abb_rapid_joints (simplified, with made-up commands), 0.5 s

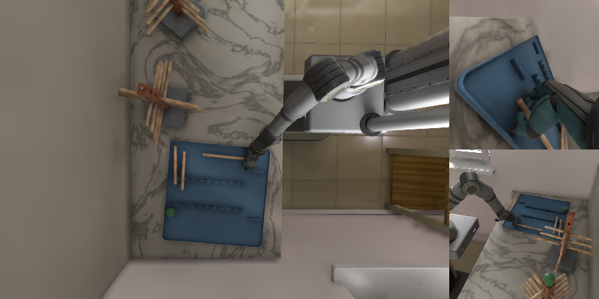R joints -17 44 20 118 -15 -18 -43, 401 299 4, 33 -6 -94, 18 98 0, 10, tips 14 24 90, 14 56 92, 6 36 62. Torso joints 569. Base. Camera 516 226 1106, -3 3 -100, -100 -1 3
MoveAbsJ [-17.1,43.9,20.4,117.8,-14.9,-17.6,-43.3], v10, fine, tool0;
g_MoveTo 9.7;
Set_thumb [14.5,23.6,90.4];
Set_index [14.5,55.6,91.6];
Set_middle [5.7,36.2,62.1];
Set_torso [569.4];
Set_base [0.0,0.0,0.0];

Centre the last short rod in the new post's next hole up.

g_MoveTo 3.9;
Set_thumb [14.5,27.6,90.4];
Set_index [14.5,50.6,91.6];
Set_middle [5.7,37.1,61.4];
Set_base [0.0,-0.1,0.0];
